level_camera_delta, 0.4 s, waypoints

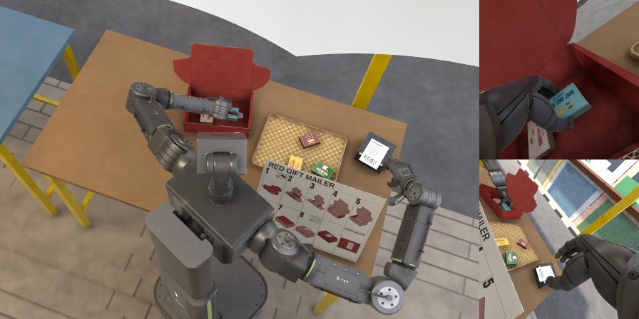R 529 1381 654, -5 97 25, -18 -25 95, 37, tips 12 14 104, 18 64 106, 3 64 105, -11 63 102, -23 66 92. L 21 1689 1072, 7 100 -1, -9 0 -100, 47, tips 13 -11 104, 18 -70 105, 3 -71 105, -10 -71 102, -23 -66 91. Base. Camera 2533, 4 89 45, 100 -4 0

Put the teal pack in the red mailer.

R501500499500500500501t500501500m500501500r500500500l500500500 L501527499500500500485t501479496i500513498m500506499r499502501l500500500 B500500500
